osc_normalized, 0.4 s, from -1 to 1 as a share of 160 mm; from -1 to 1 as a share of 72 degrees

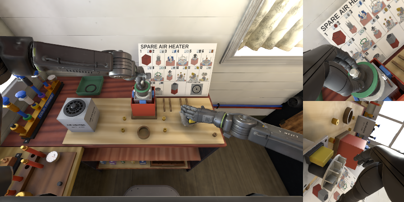R 463 -192 929, 88 19 -43, -21 98 1, 81, tips 13 -10 103, 18 89 104, 3 89 106, -10 90 102, -24 88 86. L 543 44 1014, 0 -12 -99, -99 14 -2, 22, tips 13 -23 104, 19 -59 105, 5 -57 105, -9 -36 47, -18 -35 43. Base. Head 0 53. Camera 128 -1 1432, 60 0 -80, 0 -100 0

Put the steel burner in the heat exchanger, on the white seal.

[0.000, 0.000, 0.000, 0.000, 0.000, 0.000, -1.00, 0.000, 0.000, 0.000, 0.000, 0.000, 0.000, 0.000, 0.000, 0.000, 0.000, 0.000, 0.000, 0.000, 0.000, 0.000, -0.002, -0.002, -0.141, 0.000, 0.000, 0.000, 0.81, -0.009, 0.005, -0.001, 0.000, 0.000, 0.000, 0.000, 0.000, 0.000, 0.000, 0.000, 0.000, 0.000, 0.000, 0.000, 0.000, 0.000, 0.000, 0.000, 0.000]
